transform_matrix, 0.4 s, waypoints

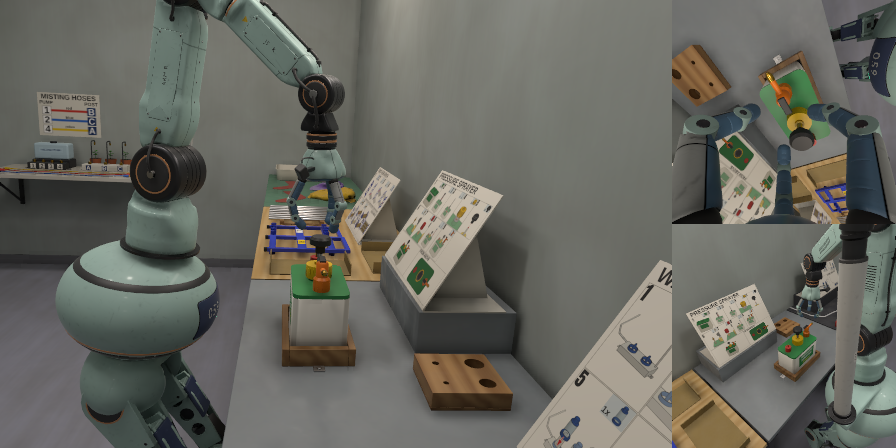R 306 -58 1049, 4 3 -100, -65 76 -1, 61, tips 0 -39 146, 33 19 146, -34 20 146. Base. Camera 364 -1064 1278, -3 97 -22, 100 4 5
matrix: -0.762 -0.646 0.042 0.306 -0.646 0.763 0.028 -0.058 -0.051 -0.006 -0.999 1.049; gripper: 0.061; thumb: 0.000 -0.039 0.146; index: 0.033 0.019 0.146; middle: -0.034 0.020 0.146
base: 0.000 0.000 0.000

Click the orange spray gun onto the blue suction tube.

done
